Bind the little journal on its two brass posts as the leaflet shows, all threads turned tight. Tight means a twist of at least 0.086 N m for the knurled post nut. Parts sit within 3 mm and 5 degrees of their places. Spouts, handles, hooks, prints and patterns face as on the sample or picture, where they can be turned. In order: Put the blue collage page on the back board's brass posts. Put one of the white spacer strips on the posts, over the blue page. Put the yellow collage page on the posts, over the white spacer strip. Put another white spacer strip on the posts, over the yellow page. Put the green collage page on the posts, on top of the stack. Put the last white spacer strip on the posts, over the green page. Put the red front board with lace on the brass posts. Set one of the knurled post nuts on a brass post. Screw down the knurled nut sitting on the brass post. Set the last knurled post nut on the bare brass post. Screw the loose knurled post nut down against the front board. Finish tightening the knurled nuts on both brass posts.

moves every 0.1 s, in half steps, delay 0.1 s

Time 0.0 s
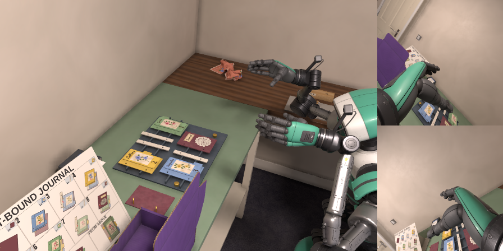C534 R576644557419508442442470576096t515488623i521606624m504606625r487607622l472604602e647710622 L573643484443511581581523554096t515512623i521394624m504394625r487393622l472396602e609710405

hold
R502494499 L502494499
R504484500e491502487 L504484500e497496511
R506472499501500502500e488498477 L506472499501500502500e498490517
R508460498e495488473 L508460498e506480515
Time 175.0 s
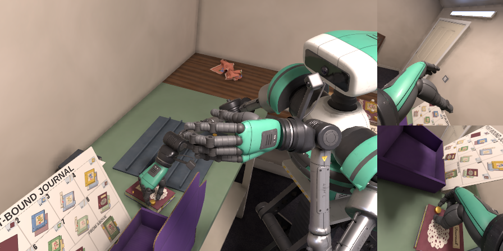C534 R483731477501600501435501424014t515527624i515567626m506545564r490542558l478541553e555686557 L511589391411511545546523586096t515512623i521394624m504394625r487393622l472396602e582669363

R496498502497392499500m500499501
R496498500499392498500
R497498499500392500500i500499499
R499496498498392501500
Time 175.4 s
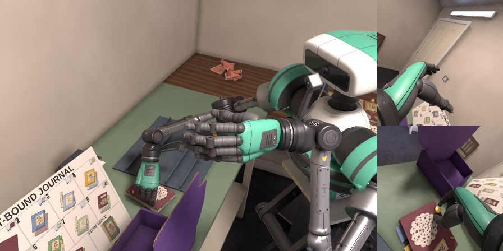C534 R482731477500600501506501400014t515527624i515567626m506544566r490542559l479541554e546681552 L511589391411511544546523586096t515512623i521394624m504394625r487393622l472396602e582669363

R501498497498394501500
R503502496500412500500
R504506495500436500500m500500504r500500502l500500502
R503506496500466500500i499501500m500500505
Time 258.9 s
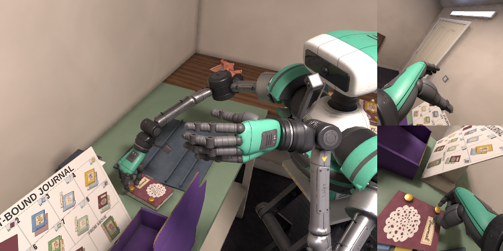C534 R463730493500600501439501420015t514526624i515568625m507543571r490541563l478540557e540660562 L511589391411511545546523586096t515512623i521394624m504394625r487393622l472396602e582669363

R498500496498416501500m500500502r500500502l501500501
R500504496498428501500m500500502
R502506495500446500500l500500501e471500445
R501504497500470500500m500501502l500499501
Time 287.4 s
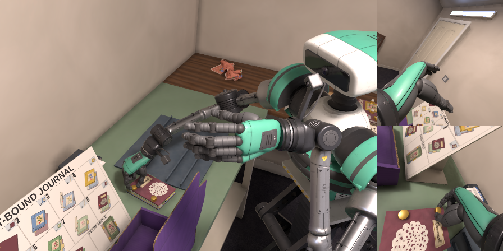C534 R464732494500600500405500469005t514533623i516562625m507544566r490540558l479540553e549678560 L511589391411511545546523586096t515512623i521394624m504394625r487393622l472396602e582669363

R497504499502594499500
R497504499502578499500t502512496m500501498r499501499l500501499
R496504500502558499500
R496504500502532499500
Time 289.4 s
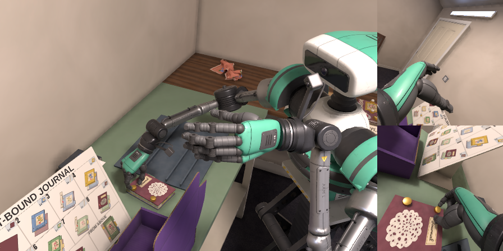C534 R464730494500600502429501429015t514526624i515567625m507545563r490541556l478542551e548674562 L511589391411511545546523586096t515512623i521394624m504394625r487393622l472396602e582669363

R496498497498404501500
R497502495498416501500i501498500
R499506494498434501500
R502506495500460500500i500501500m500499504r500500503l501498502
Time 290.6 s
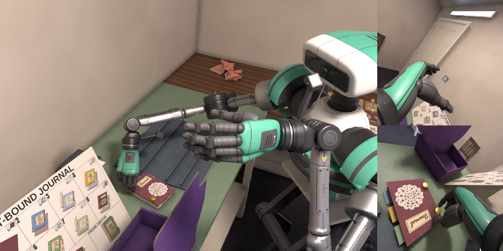C534 R464731494500600500504500400011t515529624i515566625m507543574r490540566l479539559e536673546 L511589391411511545546523586096t515512623i521394624m504394625r487393622l472396602e582669363

Rt500503500i500497500
R500500500500502500500t500503500i500497500
R500500500500504500500t500501500i500499500
R500502500500508500500t500506498i501495498m500500498r500500499l500500499
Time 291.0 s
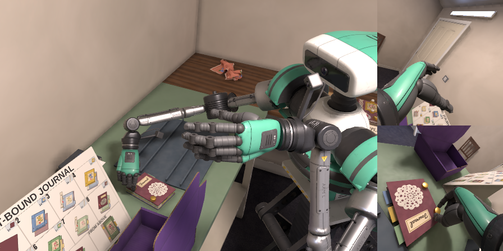C534 R463731494500600500503500400007t515531624i515563625m507543575r490540566l479539560e536673546 L511589391411511545546523586096t515512623i521394624m504394625r487393622l472396602e582669363

R501504502500522500500t501511497i502490497m500500497r500500497l501500497
R501504502500538500500t501512496i502489496m500500497
R500504504500562500500m500500497r500500497
R500504504500582500500i501489497m500500497r500500497l501500497e542498564
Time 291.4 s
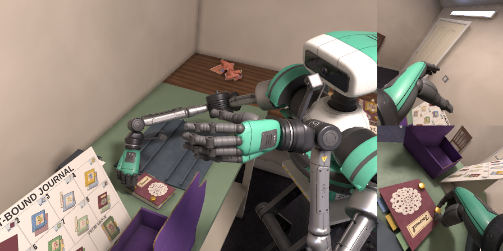C534 R463732494500600500483500401005t515533624i516562625m507543572r490540563l479539557e539674550 L511589391411511545546523586096t515512623i521394624m504394625r487393622l472396602e582669363

R502504504500592500500m500500497
R504504500500592500500m500500497r500500497e535508538
R504506498500592500500m500500497r500500497l500500498
R501506497500594500500e521532496
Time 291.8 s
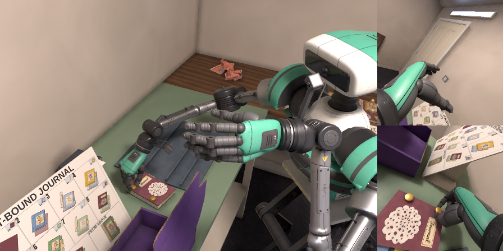C534 R464732494500600500428500431005t514534623i515563625m507543568r490540560l479539554e547674561 L511589391411511545546523586096t515512623i521394624m504394625r487393622l472396602e582669363

R501504497500596500500t503509497m500500497r500501497l500501498
R501504497500598500500
R498504496502598499500
R496506497502596499500m500501498r499501499l500501499
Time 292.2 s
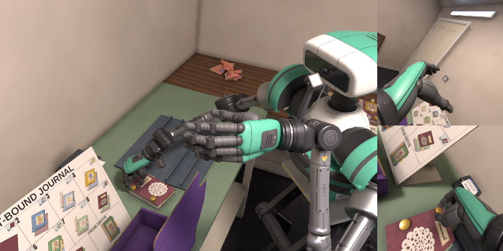C534 R464732493500600499400500492005t515533623i515563625m507543565r490541557l479540552e549681557 L511589391411511545546523586096t515512623i521394624m504394625r487393622l472396602e582669363

R496504497502582499500
R497504499502562499500
R497504499502536499500t503512497r500502499l500501499
R500504500502516499500
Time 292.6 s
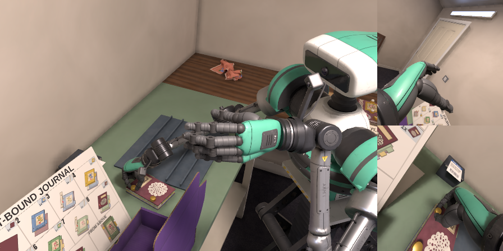C534 R463732493500600499409500542006t514532623i516561625m507544563r490542556l478541551e547687545 L511589391411511544546523586096t515512623i521394624m504394625r487393622l472396602e582669363

R500504500
hold
Rt503510497i501492497
R500504500502498499500t501504499i500497499
R500502500t500499500i500501500
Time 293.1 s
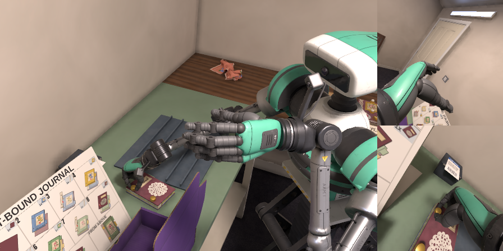C534 R463732493500600500411500546006t514532624i516561625m507544563r490543556l478542550e546688543 L511589391411511545546523586096t515512623i521394624m504394625r487393622l472396602e582669363

R500498500500494500500t500499500i500501500
R500494500500490500500t500498500i500502500
R502492499500476500500t500498500i500502500
R504494500500456500500t500498500i500502500
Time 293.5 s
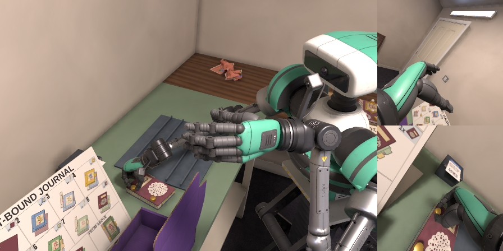C534 R463731493500600500409500542009t514530624i515563625m507544563r490543556l478542550e546687544 L511589391411511545546523586096t515512623i521394624m504394625r487393622l472396602e582669363

R506498503500428500500t501498500i500502500m500499503r500498502l500499502e515472564
R505500506502402499500t501498500i500502500m500500506r500499504l500499503
R504498507500394500500m499500506r500499503
R503498505500396500500t500499500i500501500m499500506r500497504l501498505e500452552
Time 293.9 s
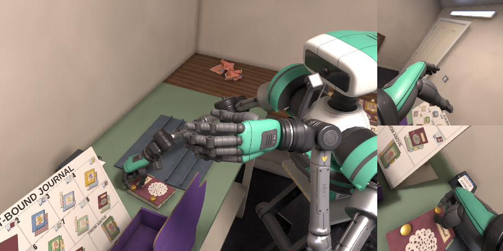C534 R464731494500600501401500486013t515527624i515566625m507544567r490542558l478541553e549682555 L511589391411511545546523586096t515512623i521394624m504394625r487393622l472396602e582669363

R500498504498400501500m500499503r500498503
R497498504497404499500m500500502r500499503
R497498504497408499500m500500501
R496498502500406500500i500499500r500501501
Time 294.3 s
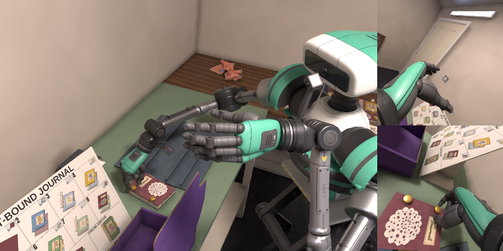C534 R464731495500600501434501425014t515527624i515568625m506543571r490540562l479539557e548674562 L511589391411511545546523586096t515512623i521394624m504394625r487393622l472396602e582669363

R496498500498402501500r500501501
R497500495498412501500
R498504492498428501500r500500501
R502504495500454500500m500500501r500500501l500500501
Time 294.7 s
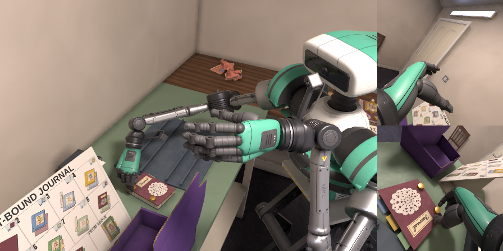C534 R463731495500600500485500401014t515527624i515568625m506543572r490541563l479539557e540674552 L511589391411511544546523586096t515512623i521394624m504394625r487393622l472396602e582669363

R501502497500480500500t500499500i499500500m500500502r500500502l500500502
Rr500500502
hold
Rm500501501
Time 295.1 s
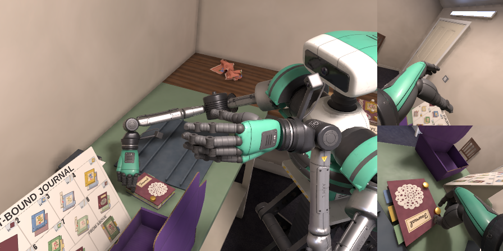C534 R463732494500600500505500400014t515526624i515568625m506543573r490541565l478539559e536673545 L511589391411511545546523586096t515512623i521394624m504394625r487393622l472396602e582669363

R500498500t500504500i500496500
hold
Ri500496500
R503498501t500503500i500496500
R502498499500502500500i500496500
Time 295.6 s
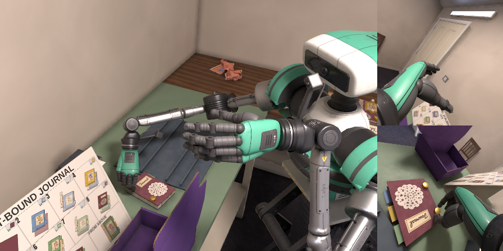C534 R463731494500600500505500400010t515529624i515564625m506544574r490541565l478539559e536673545 L511589391411511545546523586096t515512623i521394624m504394625r487393622l472396602e582669363

R500498500t500503500i500495500
R500500500500504500500t500499500i500499500
R501502502500506500500t501505499i501495498m500500499
R501504502500518500500t501510497i502490496m500500497r500500497l501500498
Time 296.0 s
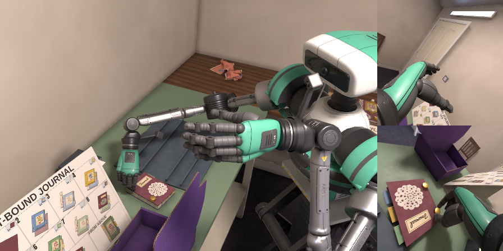C534 R463731494500600500504500400008t515530624i515562626m506544574r490541565l478539559e536673546 L511589391411511545546523586096t515512623i521394624m504394625r487393622l472396602e582669363

R499504503500534500500t501512497i502488496
R500504504500558500500m500500497r500500497l501501497
R501504506502580499500t502511497m500500497r500500497e539500563
R502504504500590500500m500500497l501500498
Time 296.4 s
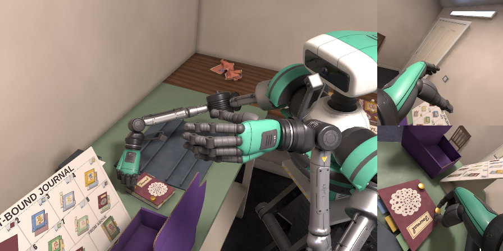C534 R463732494500600500480500402006t515532624i516561625m507544571r490541563l479539557e541675552 L511589391411511545546523586096t515512623i521394624m504394625r487393622l472396602e582669363

R503506501500592500500i502488496m500500497r500500497l500500498e537506541
R504506498500592500500e532522517
R504506498500594500500m500500497r500501497l500500498
R501506497500596500500
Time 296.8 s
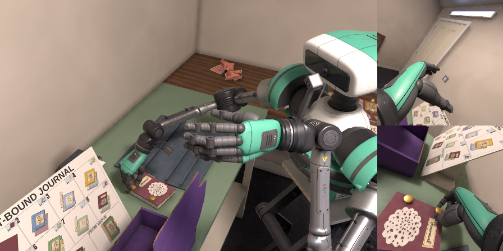C534 R464732494500600501425501434005t514533624i516562625m507544568r490540560l479540554e548676561 L511589391411511545546523586096t515512623i521394624m504394625r487393622l472396602e582669363

R501504497500596500500m500500497r500501498l500501498
R501504497502596499500
R499506498502598499500m500501498r499501498
R497506499502586499500
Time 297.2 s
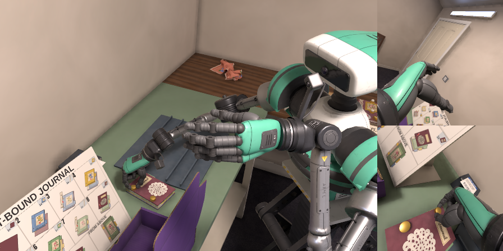C534 R463732493500600500400500496005t514533624i516562625m507544564r490542557l479541552e549682555 L511589391411511545546523586096t515512623i521394624m504394625r487393622l472396602e582669363

R497504499502566499500t503510497m500501499r499501499l500501499
R497504499502542499500
hold
hold
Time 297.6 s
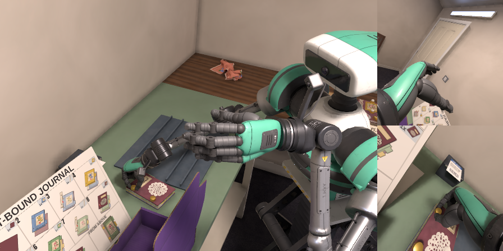C534 R463732493500600500410500543006t514531624i516560625m507545563r490542556l478542551e546687543 L511589391411511545546523586096t515512623i521394624m504394625r487393622l472396602e582669363

Rt504511497i501491497
R500502500t502505499i500495499
R500500500t499500500i501500500
R500496500500494500500t499499500i500501500
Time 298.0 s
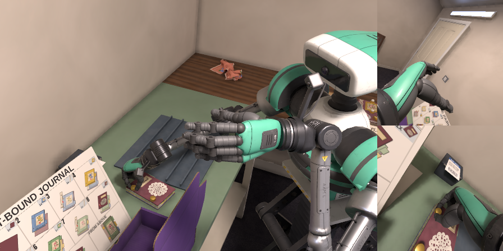C534 R463732493500600500410500544007t514531624i516560625m507545563r490542556l478542551e546687543 L511589391411511545546523586096t515512623i521394624m504394625r487393622l472396602e582669363

R502492499500488500500t500498500i500502500
R504492500500472500500i500502500
R504496500500450500500t500498500i500502500
R506498503502422499500t500498500i500502500m500500501e514472567
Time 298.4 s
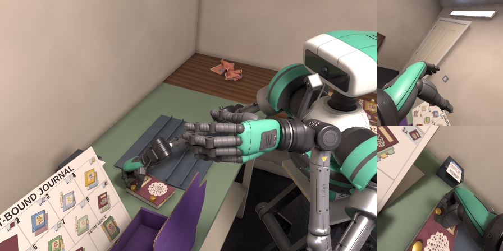C534 R463731493500600500406500535010t514529624i516563625m507545563r490542556l478542551e547687545 L511589391411511545546523586096t515512623i521394624m504394625r487393622l472396602e582669363

R505498506500400500500r500500501l500500501
R504498507500390500500
R502498504497390499500e497450547
R499498503497398499500
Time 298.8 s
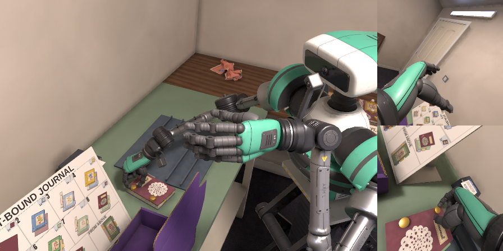C534 R464731494500600502404501471013t514527624i516566625m507545564r490542557l478542552e550680559 L511589391411511545546523586096t515512623i521394624m504394625r487393622l472396602e582669363

R497498504498406501500
R497498504498406501500
R496498502498404501500i500498499
R496500497498406501500
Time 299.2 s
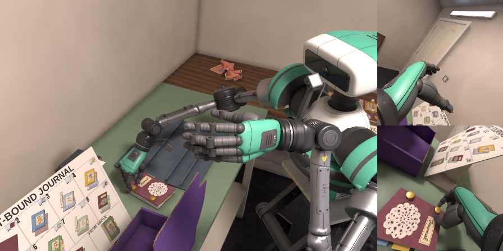C534 R464731495500600501445501416014t514527624i516566625m507545564r490542557l478542552e546674560 L511589391411511545546523586096t515512623i521394624m504394625r487393622l472396602e582669363

R499504494498418501500
R501504493500438500500
R500502496500466500500
Ri500502501m500499504r500500502l500500501
